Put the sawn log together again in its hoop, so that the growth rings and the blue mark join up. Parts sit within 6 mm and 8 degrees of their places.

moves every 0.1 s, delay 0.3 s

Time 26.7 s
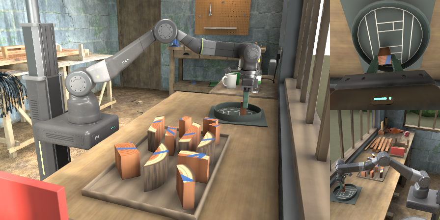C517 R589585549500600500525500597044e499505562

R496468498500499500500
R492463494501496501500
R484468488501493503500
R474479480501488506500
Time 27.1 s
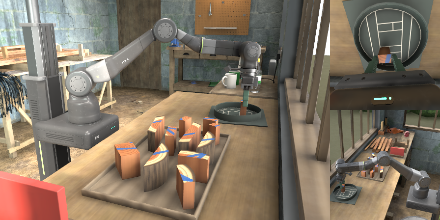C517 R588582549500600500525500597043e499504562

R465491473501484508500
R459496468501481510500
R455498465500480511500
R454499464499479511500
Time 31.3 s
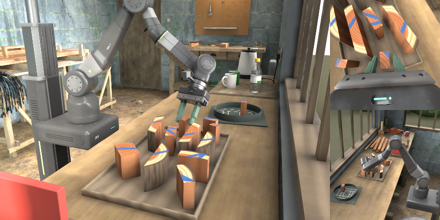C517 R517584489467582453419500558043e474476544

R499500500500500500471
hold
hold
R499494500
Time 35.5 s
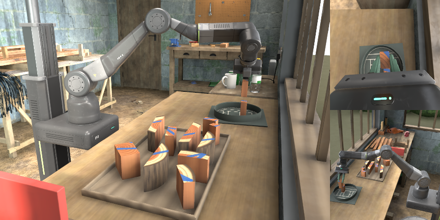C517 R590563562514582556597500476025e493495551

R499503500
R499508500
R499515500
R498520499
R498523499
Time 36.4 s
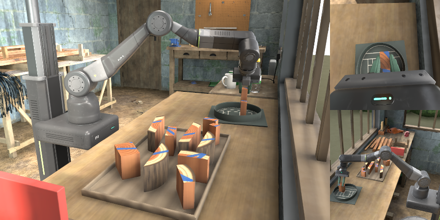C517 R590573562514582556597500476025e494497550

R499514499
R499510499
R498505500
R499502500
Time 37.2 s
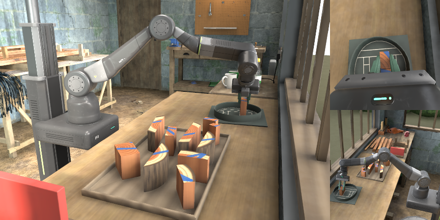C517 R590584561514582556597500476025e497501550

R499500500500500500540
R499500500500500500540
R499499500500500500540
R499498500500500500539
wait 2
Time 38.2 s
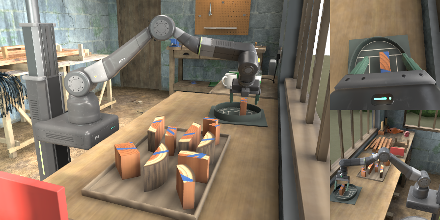C517 R590584561514582556597500476097e497501550

R493464493498502500500
R486469485496503501500
R479481475494504502500
R472493465491506503500
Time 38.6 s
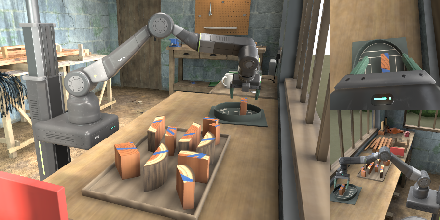C517 R590577561514582555597500475097e495498550

R467499459490508504500
R463500457489509504500
R462500456488508505500
R462500456488508505500
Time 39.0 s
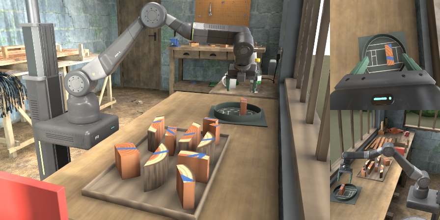C517 R580568548515588545595500468097e485486547

R463501456489508505500
R463500456489509506500
R462500456489509507500
R462500456489508507500
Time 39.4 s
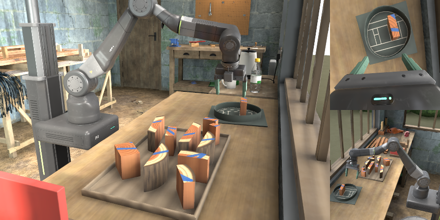C517 R565569530514595528590500456097e475477544

R462500456490508507500
R462500457490509507500
R462500457490509507500
R462499456490508508500
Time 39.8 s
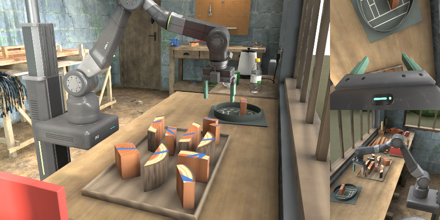C517 R551569513509599514584500446097e469473542

R461499456490508509500
R461499457491509509500
R461499458491509508500
R461499458491509509500
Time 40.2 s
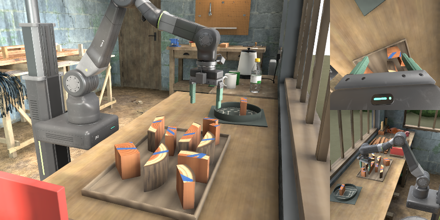C517 R535569494499600499577500436097e464470538

R461499458491508509500
R461499458492508510500
R461499458492509510500
R461498458492509510500
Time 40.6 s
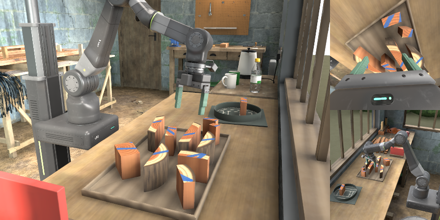C517 R519569476486598487567500426097e461469532

R461498459493508510500
R461499459493508510500
R460500459493508511500
R461501460494508511500
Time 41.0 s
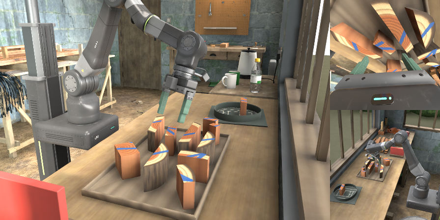C517 R502568457470593479557500418097e460471525

R464501462494508510500
R468501468495507509500
R473501474496506508500
R481500481497504506500
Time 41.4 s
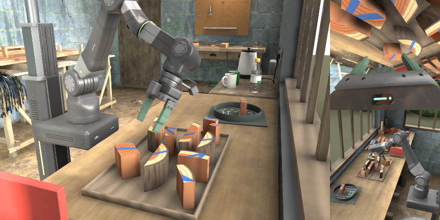C517 R486569439453585476547501412097e460476515

R488500489498502503500
R493499495499501502500
hold
hold
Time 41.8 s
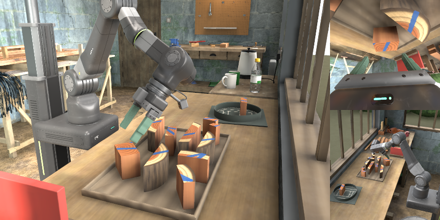C517 R474570427442578476539501408097e460481506

hold
hold
hold
R500499502
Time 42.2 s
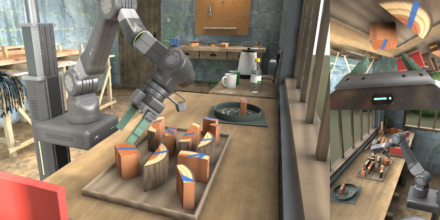C517 R473570426440577476538501407097e460482505

hold
R500499502
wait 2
R499508501
R498518500
R498523500
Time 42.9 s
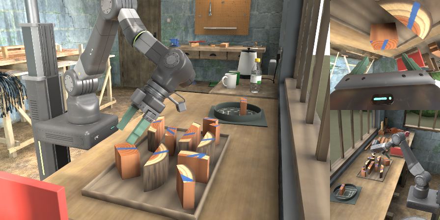C517 R473570426440577476538501408097e460482505

R499521500
R499518501
R499515501
R499511501
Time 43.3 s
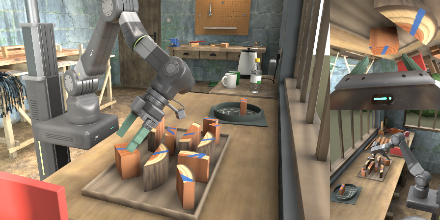C517 R472576426440576476538501407097e462484503

R499507501
hold
R500500501
hold
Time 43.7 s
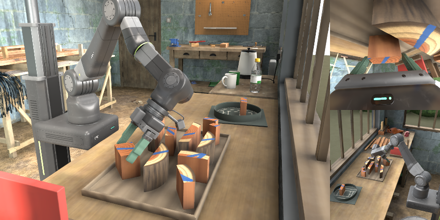C517 R472583425440576476538501408097e463487501

hold
R500498501500500499460
R500498501500500500460
R499499501499500500460
R499500502499500500460
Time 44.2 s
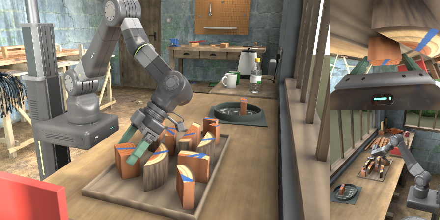C517 R472584425440577476538501408097e464488501

R499500501500500500490
R499500501500500500490
R499498501500500500490
R499490501
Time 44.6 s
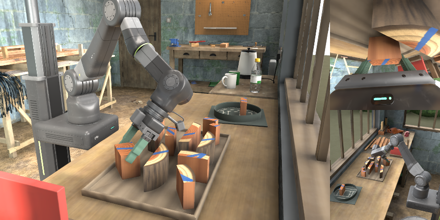C517 R472584425441577475538500408079e464487501

R500479501
R500466502
R500458502
R503457505500498500500
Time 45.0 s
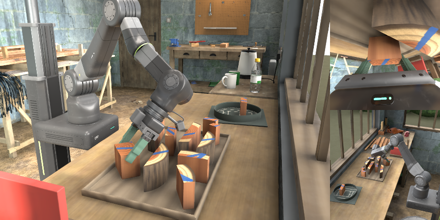C517 R472581425440577476538500408079e462486502

R508461511500495500500
R516470520499489500500
R523479529499484500500
R531487536500479500500
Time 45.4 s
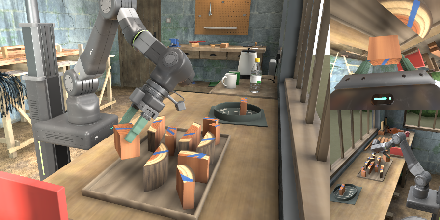C517 R473567426441577475539500408079e459481506

R535494541501477500500
R536498543500476500500
R536499543500475500500
R536498543500475500500
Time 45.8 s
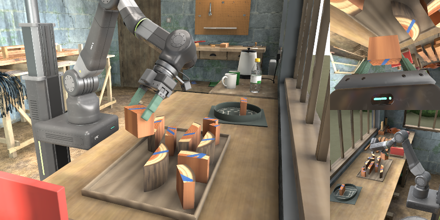C517 R483558437448577462559500419079e457472519

R537499543500475500500
R537499543500476500500
R537499543501476500500
R537499544501475499500
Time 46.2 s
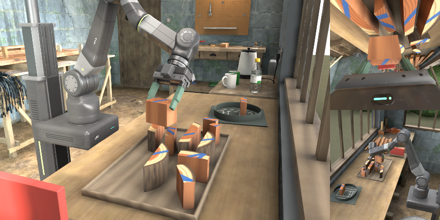C517 R498557455465576446584500446079e455466533

R537499544500475499500
R538499545500475500500
R538499545501476500500
R538499545501476500500
